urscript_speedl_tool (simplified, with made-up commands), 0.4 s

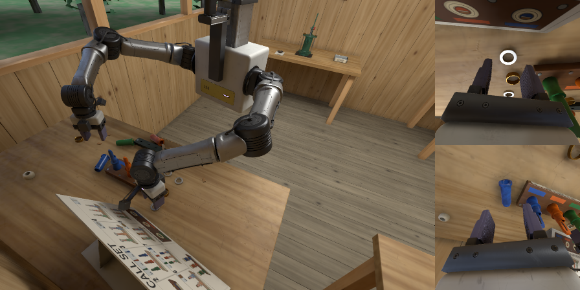R -446 542 620, 0 100 0, 100 0 7, 51. L -185 634 407, 0 100 0, -75 0 66, 51. Base. Camera 692, 4 67 74, 100 -6 0

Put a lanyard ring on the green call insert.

right: speedl(in_tool([0.000, 0.000, 0.000, 0.00, 0.00, 0.00]), a=5)
right: rq_move(117)
left: speedl(in_tool([0.000, 0.001, 0.093, 0.00, 0.00, 0.00]), a=5)
left: rq_move(179)
set_base([0.000, 0.000, 0.000])
